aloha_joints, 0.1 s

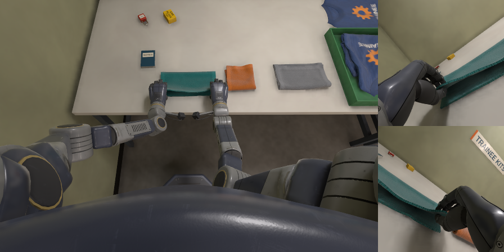R joints -60 20 80 44 -30 27 3, 576 -114 34, 64 0 -77, 77 1 64, 3, tips 16 40 123, 21 58 125, 4 58 125, -12 58 122, -28 59 109. L joints 27 33 -111 45 115 54 -40, 571 117 34, 64 0 -77, -77 -1 -64, 3, tips 15 -40 123, 21 -59 125, 4 -58 125, -13 -58 122, -28 -60 109. Torso joints 760. Base. Head 0 69. Camera 89 1 795, 36 0 -93, 0 -100 0
[0.467, 0.568, -1.944, 0.786, 2.004, 0.936, -0.692, 0.03, 0.015, -0.040, 0.123, 0.021, -0.059, 0.125, 0.004, -0.058, 0.125, -0.013, -0.058, 0.122, -0.028, -0.060, 0.109, -1.054, 0.345, 1.388, 0.764, -0.517, 0.469, 0.053, 0.03, 0.016, 0.040, 0.123, 0.021, 0.058, 0.125, 0.004, 0.058, 0.125, -0.012, 0.058, 0.122, -0.028, 0.059, 0.109, 0.760, 0.000, 0.000, 0.000, -0.001, 1.200]

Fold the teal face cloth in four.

[0.473, 0.569, -1.945, 0.795, 2.008, 0.936, -0.710, 0.20, 0.015, -0.029, 0.125, 0.021, -0.063, 0.125, 0.004, -0.062, 0.126, -0.013, -0.062, 0.122, -0.028, -0.064, 0.109, -1.060, 0.343, 1.389, 0.771, -0.515, 0.464, 0.056, 0.21, 0.014, 0.028, 0.125, 0.021, 0.063, 0.125, 0.004, 0.062, 0.126, -0.012, 0.063, 0.122, -0.028, 0.064, 0.109, 0.760, 0.000, 0.000, 0.000, -0.001, 1.199]
